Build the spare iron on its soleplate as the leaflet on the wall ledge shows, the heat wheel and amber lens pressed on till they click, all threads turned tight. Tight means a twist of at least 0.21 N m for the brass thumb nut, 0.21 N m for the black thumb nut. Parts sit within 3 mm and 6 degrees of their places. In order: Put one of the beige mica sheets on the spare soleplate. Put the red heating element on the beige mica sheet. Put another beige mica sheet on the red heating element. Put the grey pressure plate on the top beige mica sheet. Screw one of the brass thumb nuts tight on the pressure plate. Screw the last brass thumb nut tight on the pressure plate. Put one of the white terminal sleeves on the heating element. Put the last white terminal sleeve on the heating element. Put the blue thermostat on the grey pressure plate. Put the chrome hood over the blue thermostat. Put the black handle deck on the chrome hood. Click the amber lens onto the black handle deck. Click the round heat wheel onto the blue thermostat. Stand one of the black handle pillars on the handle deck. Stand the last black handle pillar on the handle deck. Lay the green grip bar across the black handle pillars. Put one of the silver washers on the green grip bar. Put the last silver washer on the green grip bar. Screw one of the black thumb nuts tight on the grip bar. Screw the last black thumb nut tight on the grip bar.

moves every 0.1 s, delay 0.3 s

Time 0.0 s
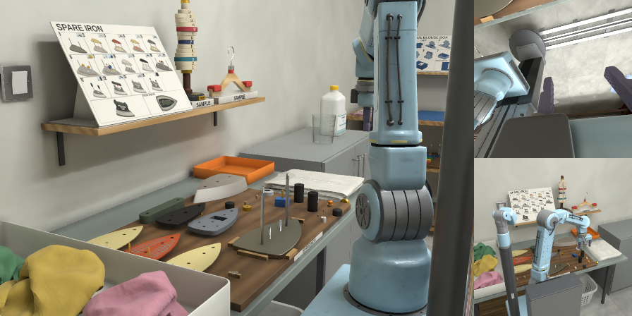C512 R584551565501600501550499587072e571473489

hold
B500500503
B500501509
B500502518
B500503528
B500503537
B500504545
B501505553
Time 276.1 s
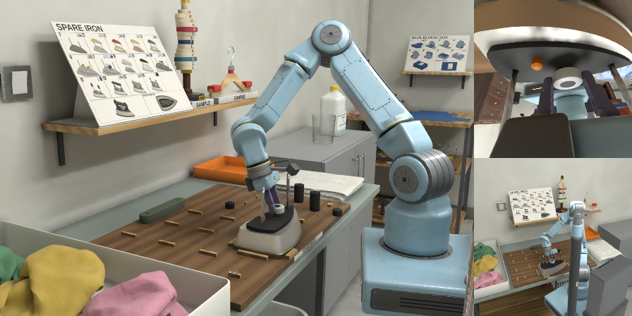C512 R523602553532594488534500594040e560498581

hold
hold
hold
hold
hold
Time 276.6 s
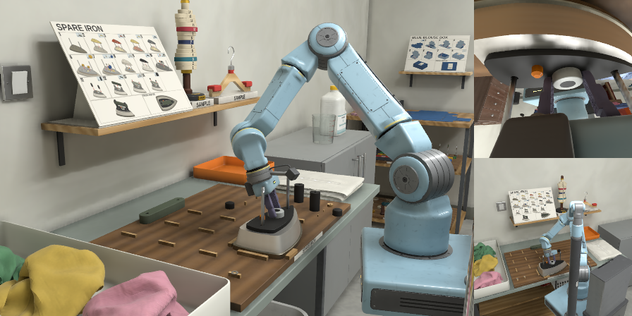C512 R523605553532594489534500594040e559499581

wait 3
R500501500
R500504500
R500506500
R500508500
R501510500
R500500500500500500500
hold
hold
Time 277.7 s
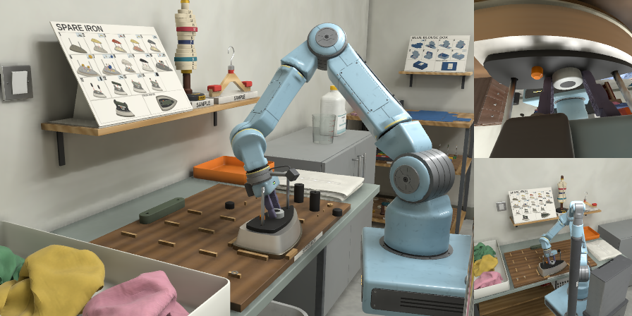C512 R523605553533594489534499594040e558499581

hold
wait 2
R500499500499500500500
R500498500
hold
hold
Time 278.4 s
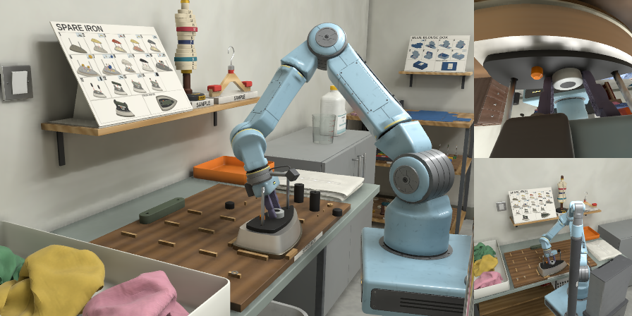C512 R523605553532594489534499594040e558499581

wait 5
R500501500
R500501500500500500510
R500501500500500500509
hold
hold
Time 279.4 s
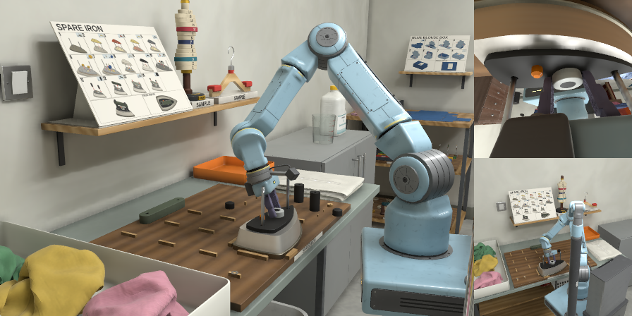C512 R523605553532594488534500594040e559499581

hold
hold
R500485499
R500473503500500500489
R506479529
R510494557e527498519
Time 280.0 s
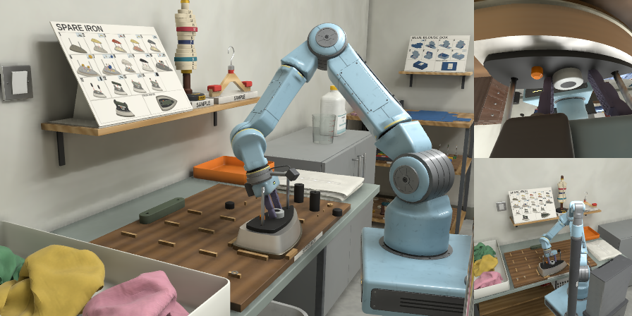C512 R523605553533594488534500594050e558499581

R513501566e525504524
R513503560500500500500e521505521
R516504557e520505519
R522505557
R532506550500500501500
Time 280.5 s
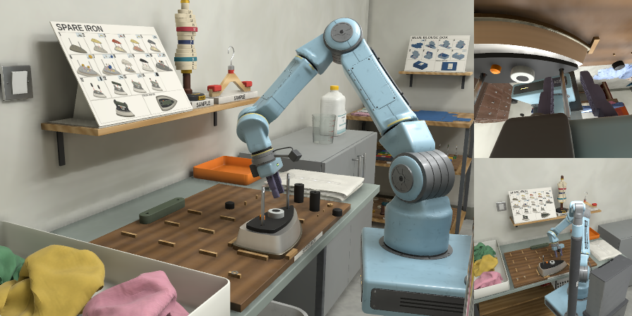C512 R528598576532594488534500594039e570496586

R540506543
R546506535
R548507529e531497506
R539508526e525501508
R526509523e516505509
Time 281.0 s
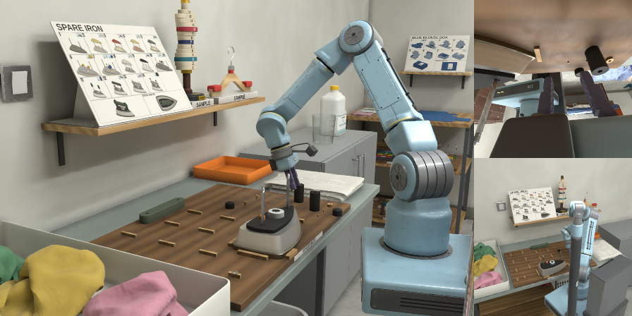C512 R542600601532594488534501594039e584497594

R512506514
hold
R500500500
hold
hold
